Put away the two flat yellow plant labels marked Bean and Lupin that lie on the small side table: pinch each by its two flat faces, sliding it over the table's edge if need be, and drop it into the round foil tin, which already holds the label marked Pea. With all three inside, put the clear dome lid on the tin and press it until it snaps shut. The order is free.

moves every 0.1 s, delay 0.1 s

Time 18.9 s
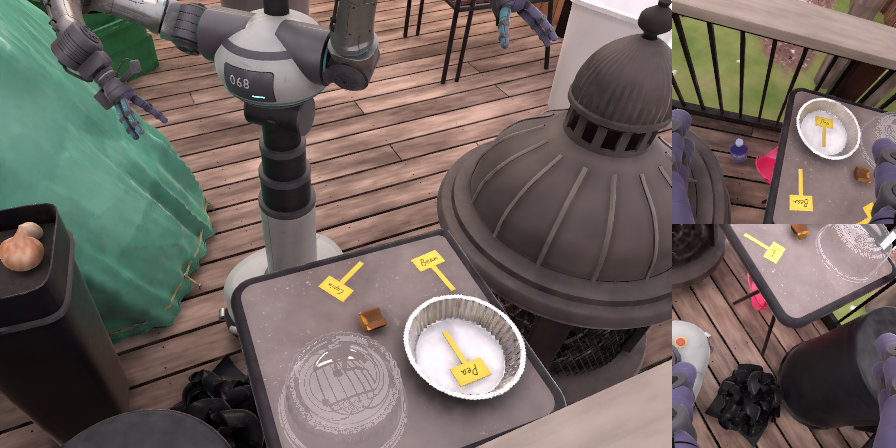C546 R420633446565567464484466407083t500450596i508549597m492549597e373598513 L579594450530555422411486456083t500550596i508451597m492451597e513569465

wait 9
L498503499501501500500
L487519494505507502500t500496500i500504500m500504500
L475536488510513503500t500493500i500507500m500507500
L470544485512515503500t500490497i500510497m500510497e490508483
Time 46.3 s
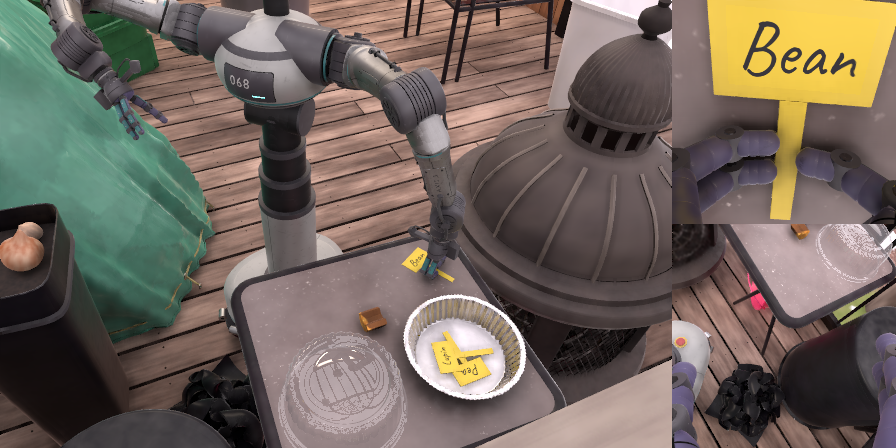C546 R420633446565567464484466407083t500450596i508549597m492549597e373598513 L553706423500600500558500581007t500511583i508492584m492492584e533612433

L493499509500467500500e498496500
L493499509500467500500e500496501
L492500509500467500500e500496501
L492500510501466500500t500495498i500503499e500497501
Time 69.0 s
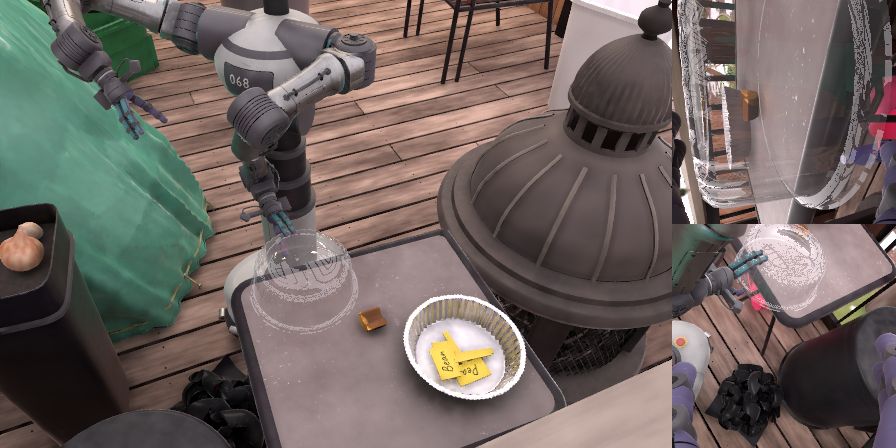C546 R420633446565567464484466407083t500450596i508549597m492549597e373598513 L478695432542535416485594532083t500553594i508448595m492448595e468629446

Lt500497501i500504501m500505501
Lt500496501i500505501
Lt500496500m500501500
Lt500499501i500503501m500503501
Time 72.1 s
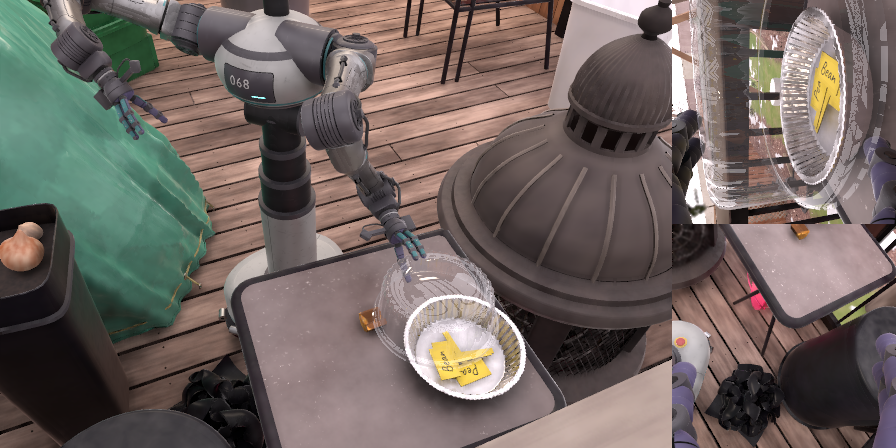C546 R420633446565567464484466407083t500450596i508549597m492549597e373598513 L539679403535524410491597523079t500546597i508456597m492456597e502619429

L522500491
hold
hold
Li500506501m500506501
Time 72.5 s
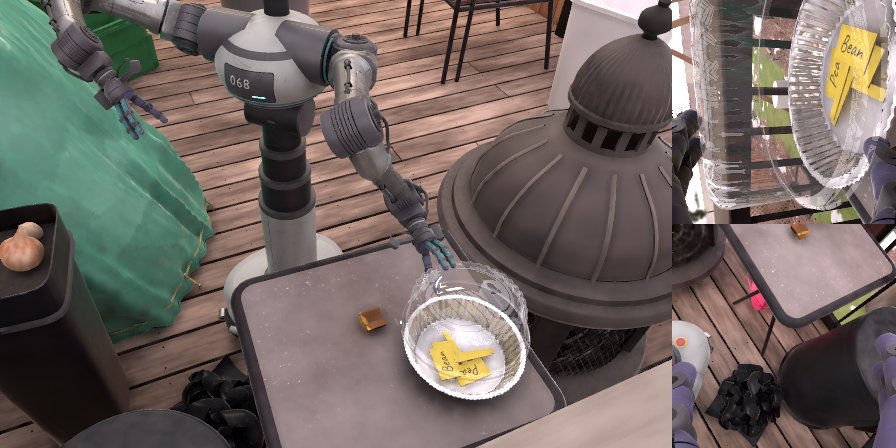C546 R420633446565567464484466407083t500450596i508549597m492549597e373598513 L549679398533524409492597522079t500546597i508456597m492456597e509621428

L500501500
L500507500499500499500
L500513500498500499500
L500511499
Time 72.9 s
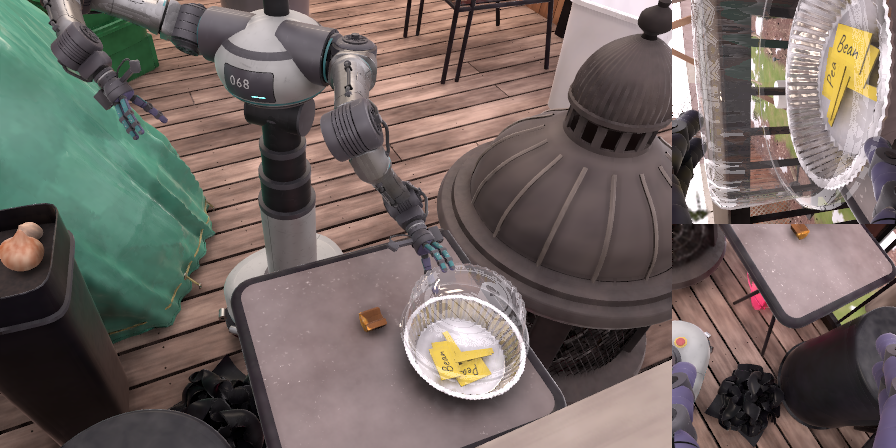C546 R420633446565567464484466407083t500450596i508549597m492549597e373598513 L549681398534522409493597521079t500546597i508457597m492457597e509622428

L501507497
L502503495
L502501494
L502500494
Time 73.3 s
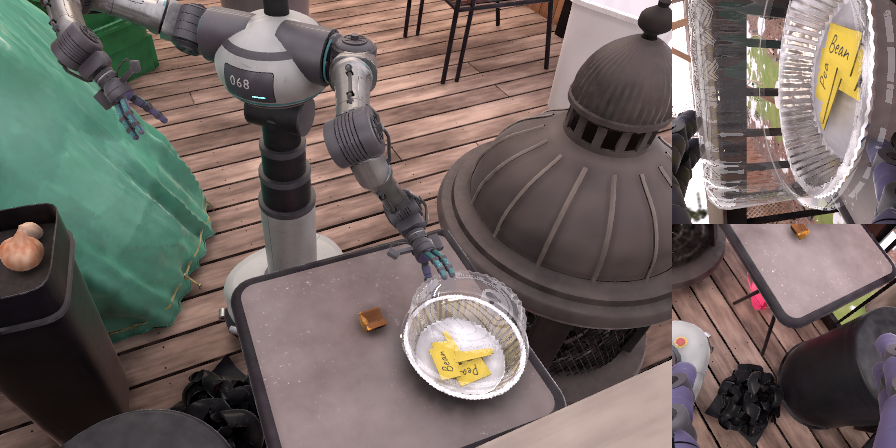C546 R420633446565567464484466407083t500450596i508549597m492549597e373598513 L550684396534522408493598521081t500548596i508456597m492456597e510626428

L503499494501500500500
L503499494
L502500495502500501500
L501500496503500502500
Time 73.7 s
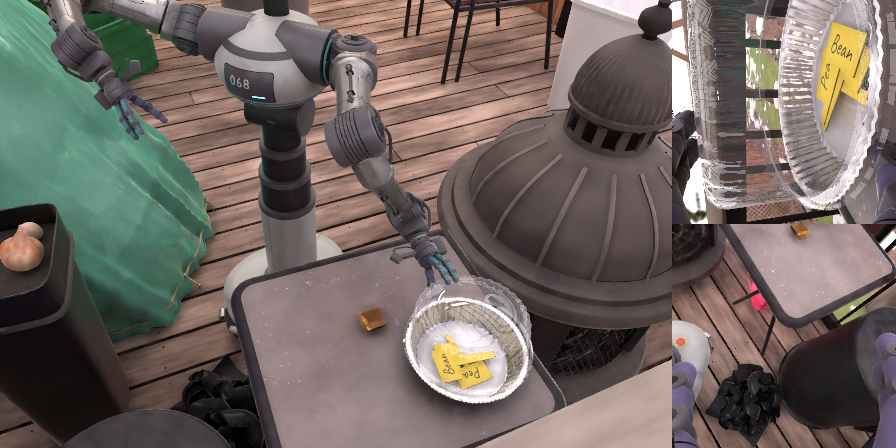C546 R420633446565567464484466407083t500450596i508549597m492549597e373598513 L551684394534523409492597522083t500549596i508455597m492455596e510625428

L502499496504500502500
L502500496505500501500
L502500496505500501500
L501501496504500502500
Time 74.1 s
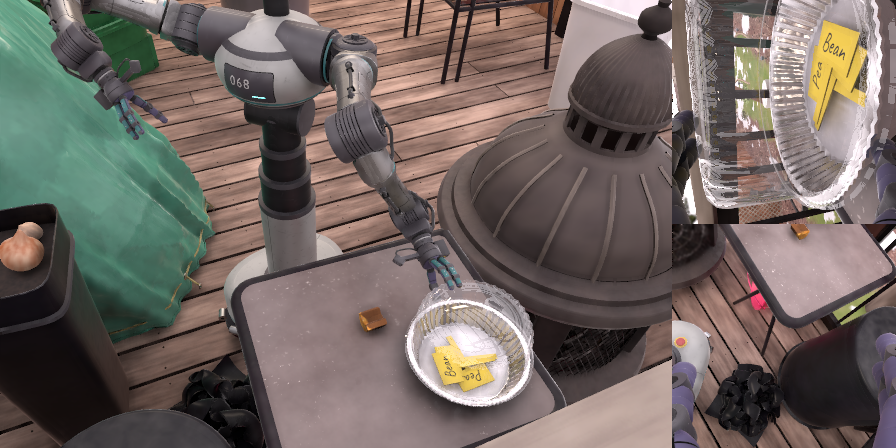C546 R420633446565567464484466407083t500450596i508549597m492549597e373598513 L551684392533529410490596527083t500549596i508455596m492455596e511623428

L501501496504500502500
hold
hold
hold
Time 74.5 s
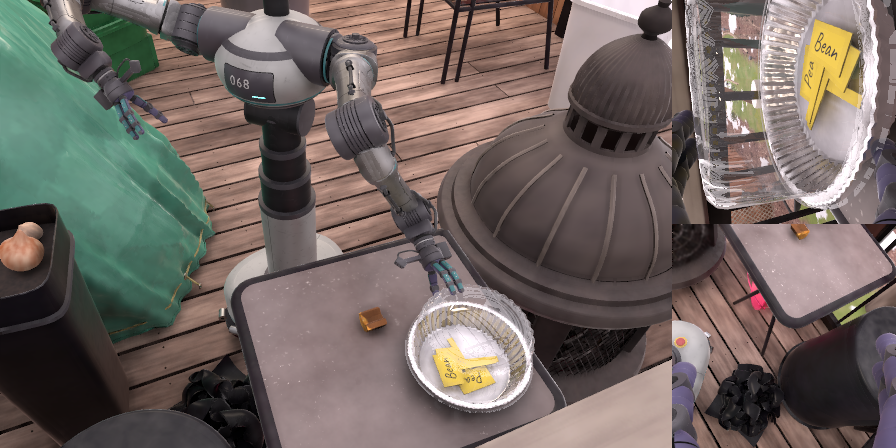C546 R420633446565567464484466407083t500450596i508549597m492549597e373598513 L552685391532535412488594533083t500550596i508454596m492454596e511621428

Lt500496501i500503501m500503501
Lt500501500i500500501m500500501
Li500499500m500499500
hold
Lt500501500i500499500m500499500
hold
Lt500504497i500495499m500495499
Lt500507495i500492496m500491496
Lt500509493i500490494m500489494
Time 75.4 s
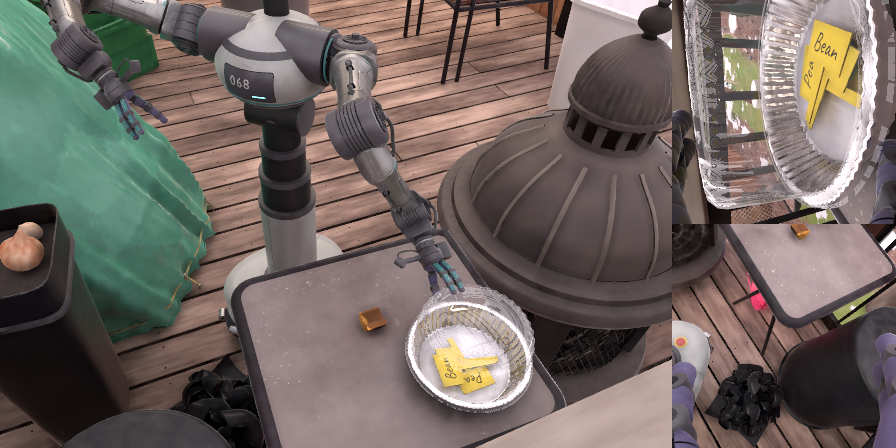C546 R420633446565567464484466407083t500450596i508549597m492549597e373598513 L552685391532535412488594533083t500553595i508451596m492451596e511621428

Lt500510493i500489493m500489493
hold
Lt500503498
L499496505504500502500
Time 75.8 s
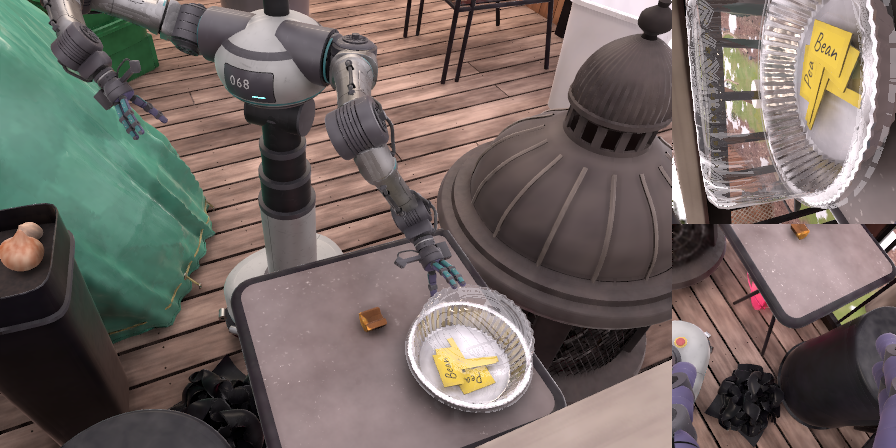C546 R420633446565567464484466407083t500450596i508549597m492549597e373598513 L552685391532535412488594533083t500564587i508439590m492439589e511621428

L495488513511500504500i500499499
L494484513518500507500
L497487506524500509500
L502491496527500510500
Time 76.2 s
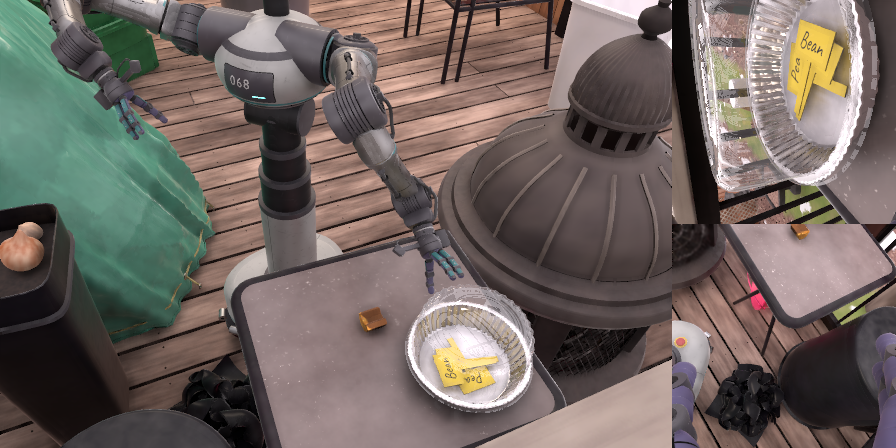C546 R420633446565567464484466407083t500450596i508549597m492549597e373598513 L550682394530546416484589543083t500564587i508437588m492437588e510611429

L505494485528500511500
L508496479527500510500
L510496477522501506500
L511495476519500504500e569519522
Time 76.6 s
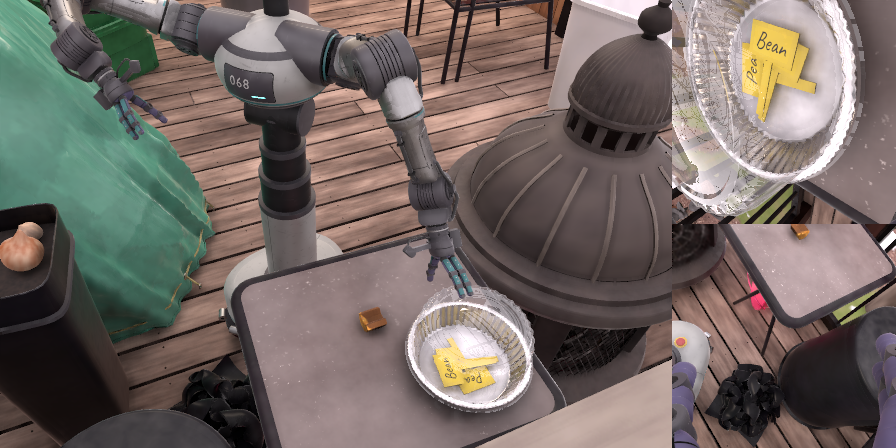C546 R419633446565567464484466407083t500450596i508549597m492549597e373598513 L551679390519582446471557577083t500564587i508437588m492437588e525597436

L510495481516500505500e543528511
L505497492509500504500e516517503
L501500499
hold
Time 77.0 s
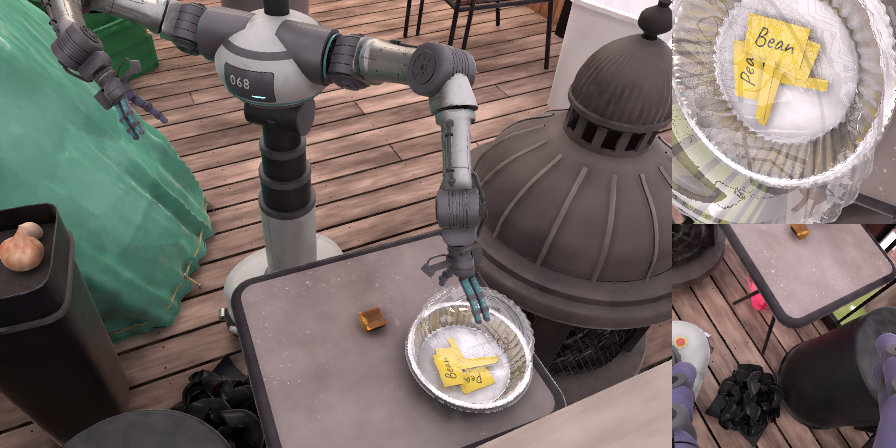C546 R420633446565567464484466407083t500450596i508549597m492549597e373598513 L555677382513593464468538587083t500564587i508437588m492437588e544605442

L500500501
L500502501
L500508500
L499512500
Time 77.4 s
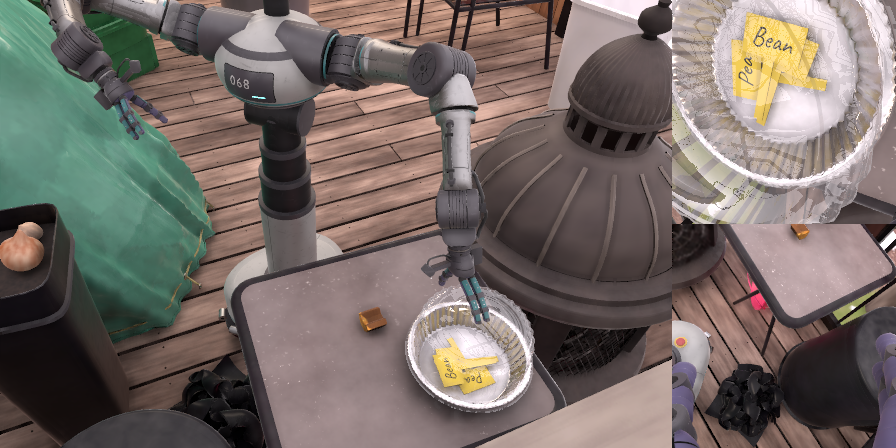C546 R420633446565567464484466407083t500450596i508549597m492549597e373598513 L555677382513593465468538587083t500564587i508437588m492437588e544605442

L499510501
L499506502
L500505502
L500506502
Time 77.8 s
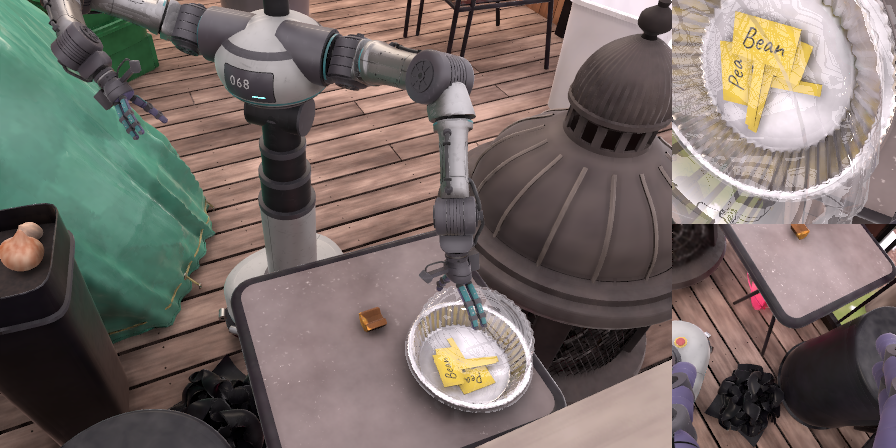C546 R420633446565567464484466407083t500450596i508549597m492549597e373598513 L555681383513593465468538587083t500564587i508436587m492436587e544607441

L500507502
L500508502i500503502m500504502
L500509503i500505503m500505503
L499511503i500506504m500506504
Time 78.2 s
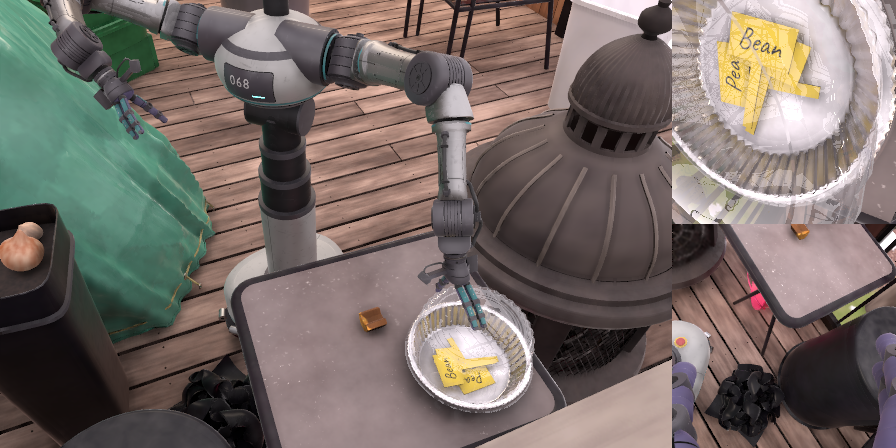C546 R419633446565567464484466407083t500450596i508549597m492549597e373598513 L554683383513592463468539586083t500564587i508433585m492433585e543607440

L499512503i500507505m500508505
L500512503i500509506
Li500511507m500511507
L500510503i500513508m500513508
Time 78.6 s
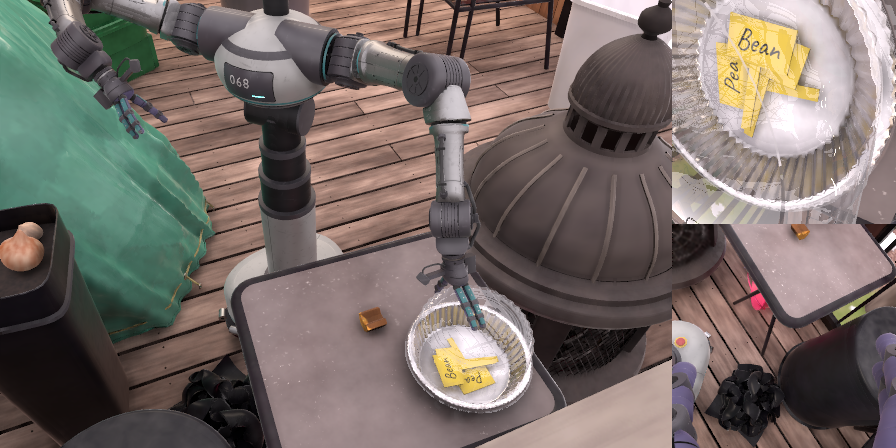C546 R419633446565567464484466407083t500450596i508549597m492549597e373598513 L554684383514591461469541585083t500564587i508431584m492431584e542607440

Li500514508m500514508
Li500515509m500516509
Li500516509m500517509
Li500517509m500517509
L500510504i500518509m500518509
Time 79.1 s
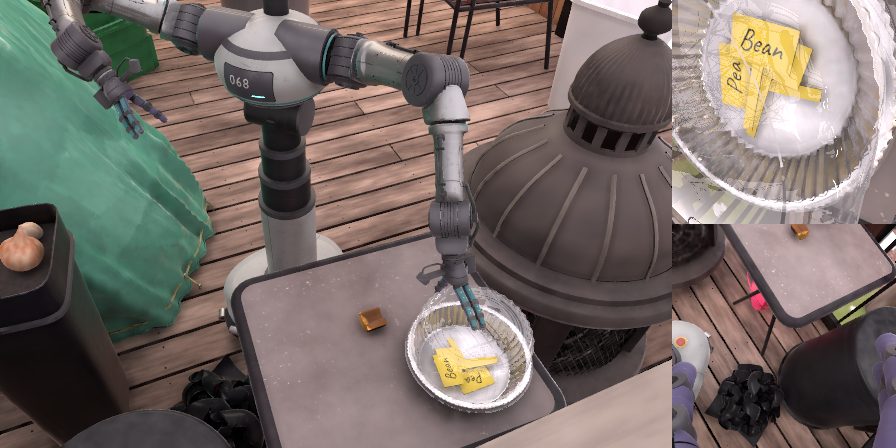C546 R419633446565567464484466407083t500450596i508549597m492549597e373598513 L554684383514590460469543585083t500564587i508432584m492432584e542607440

L500507503i500519509m500519509
L500505502i500519509
L500504501
L501504501m500516507
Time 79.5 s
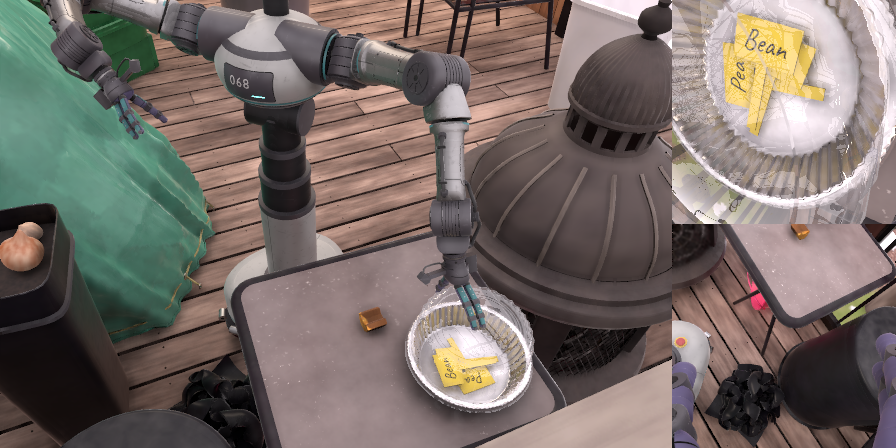C546 R419633446565567464484466407083t500450596i508549597m492549597e373598513 L555683382514591460469542585083t500564587i508436587m492436587e542607440

L501503501i500516507m500515507
L500501501i500514506
L500500500i500513506
L501499500i500511505m500511505
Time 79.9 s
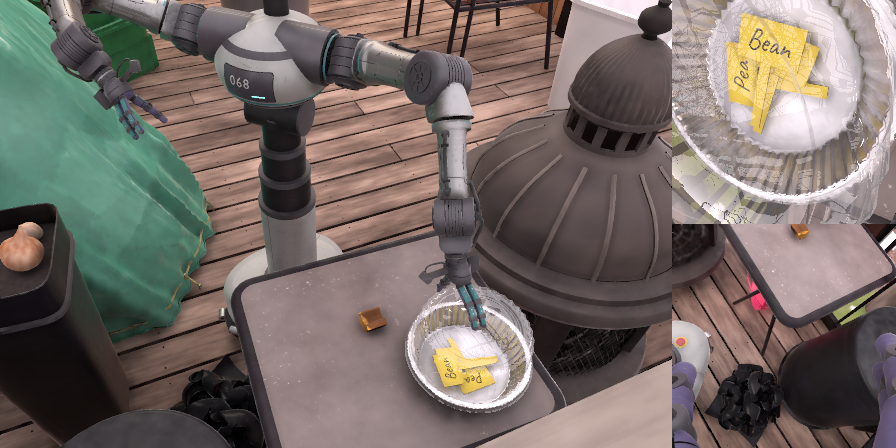C546 R419633446565567464484466407083t500450596i508549597m492549597e373598513 L555682382514591462469540586083t500564587i508440589m492440589e543607440

L501497500i500509505m500509505
L500490501i500507504m500507504
L499477502i500504503m500504503
L497467508i500496499m500496499
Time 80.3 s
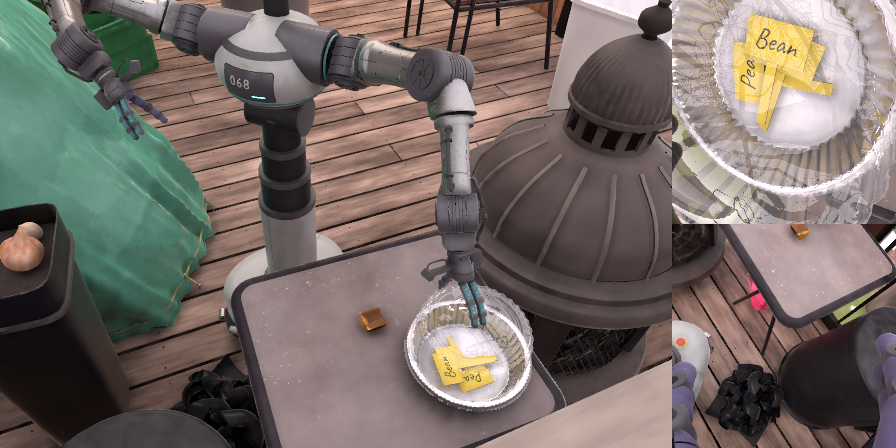C546 R420633446565567464484466407083t500450596i508549597m492549597e373598513 L555678382513592464468538587083t500564587i508448593m492447593e544606441

L491466521i500491495m500490495
L488468532i500491495m500491495
L487470538i500493496m500494496
L489475533m500497498
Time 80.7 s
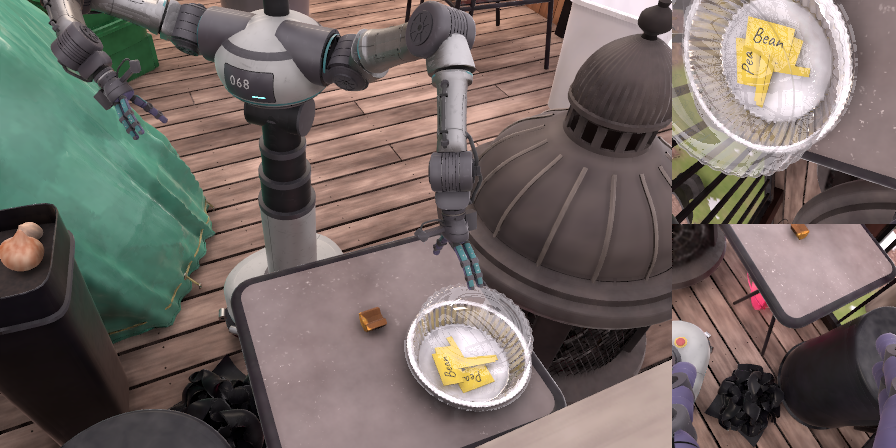C546 R420633446565567464484466407083t500450596i508549597m492549597e373598513 L551663392513593464468538587083t500564587i508440589m492439589e543592449

L494487518
L498497505
hold
hold
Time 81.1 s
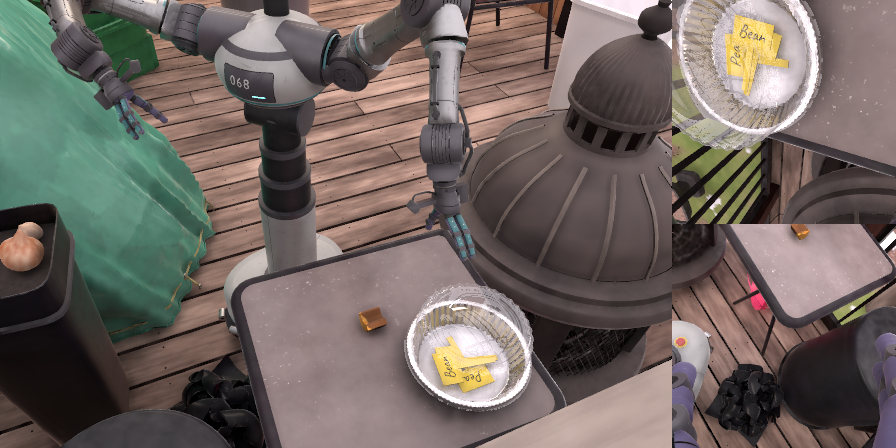C546 R420633446565567464484466407083t500450596i508549597m492549597e373598513 L549658399513593465468538587083t500564587i508437588m492437588e541583457

hold
hold
hold
hold
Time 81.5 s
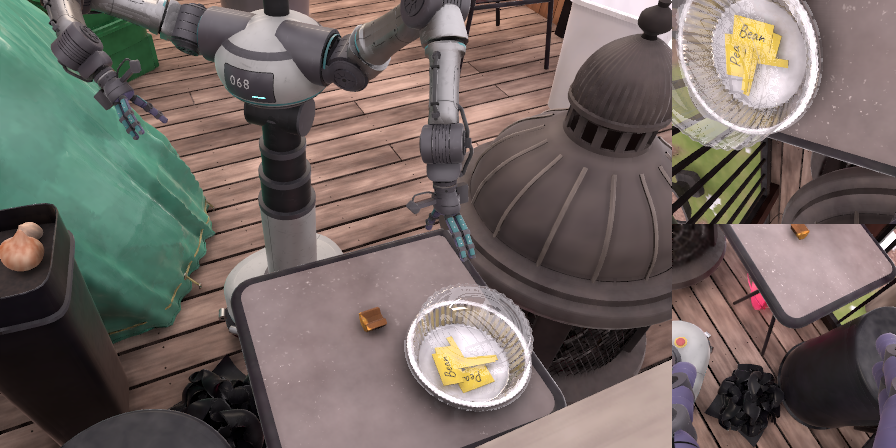C546 R420633446565567464484466407083t500450596i508549597m492549597e373598513 L549658399513593465468538587083t500564587i508437588m492437588e541583456

hold
hold
hold
hold
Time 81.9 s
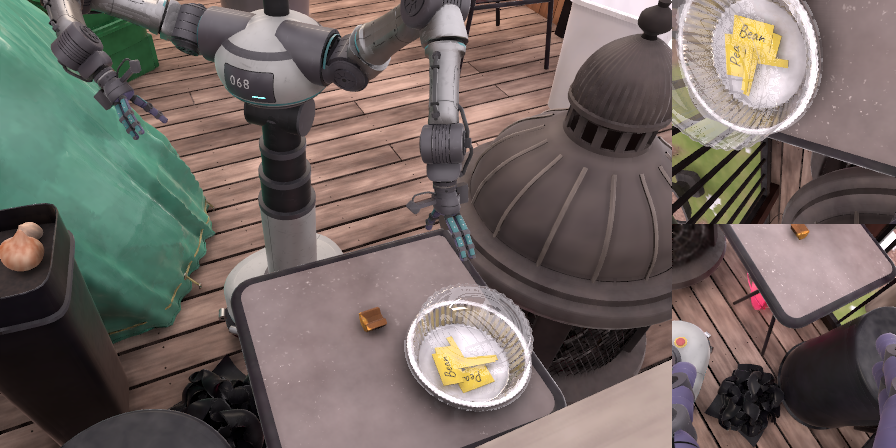C546 R420633446565567464484466407083t500450596i508549597m492549597e373598513 L549658399513593465468538587083t500564587i508437588m492437588e541583456

done
